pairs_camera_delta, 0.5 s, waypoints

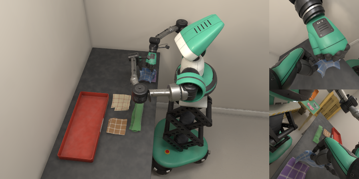R 132 -153 1799, -9 65 75, -13 74 -66, 0, tips 15 40 124, 16 55 125, 7 45 63, -10 43 56, -22 42 51. L 49 -162 1802, 15 70 70, -12 72 -69, 0, tips 16 -40 123, 17 -56 124, 6 -45 63, -10 -43 56, -22 -42 51. Base. Camera 2229, 0 -68 -74

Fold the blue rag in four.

R: position x=+0 y=+0 z=+0 rotation rx=+0.0 ry=+0.1 rz=-0.2 thumb thumb_x=+0 thumb_y=+5 thumb_z=-1 index index_x=+0 index_y=-4 index_z=-1 middle middle_x=+0 middle_y=+0 middle_z=+1 ring ring_x=+0 ring_y=-1 ring_z=+2 little little_x=+1 little_y=-1 little_z=+2 | L: position x=+0 y=+1 z=+0 rotation rx=+0.0 ry=+0.2 rz=-0.2 thumb thumb_x=+1 thumb_y=-11 thumb_z=-4 index index_x=+1 index_y=+11 index_z=-4 middle middle_x=+0 middle_y=+0 middle_z=+0 ring ring_x=+0 ring_y=+0 ring_z=+0 little little_x=+0 little_y=+0 little_z=+1 | base forward=+0 left=+0 turn_left=+0.0
